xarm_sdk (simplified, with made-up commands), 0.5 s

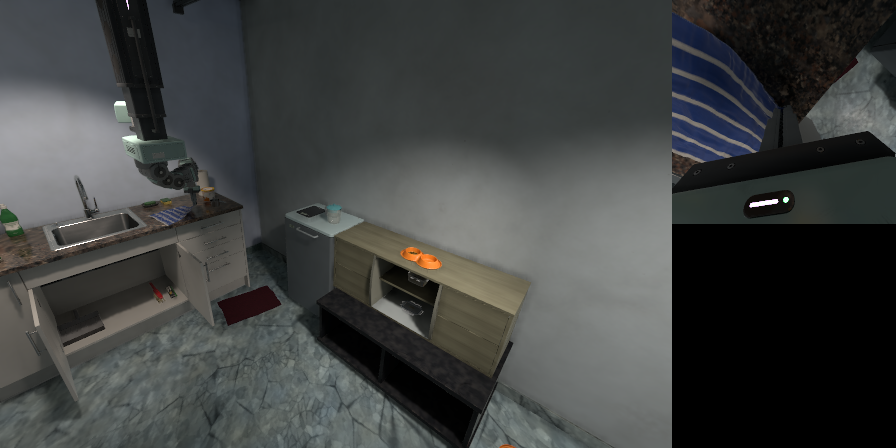R 614 -367 1009, 0 -1 -100, -66 -75 0, 2. Base. Camera -1691 475 1848, 61 -68 -41, -73 -68 3
arm.set_servo_cartesian([613.8, -367.5, 1009.0, 179.8, -0.2, -41.2])
arm.set_gripper_position(19)
base.move(0.0, 0.0, 0.0)

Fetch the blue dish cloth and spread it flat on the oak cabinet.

arm.set_servo_cartesian([613.0, -374.8, 1120.4, 179.9, 0.3, -38.2])
arm.set_gripper_position(24)
base.move(-0.1, 0.1, 0.0)
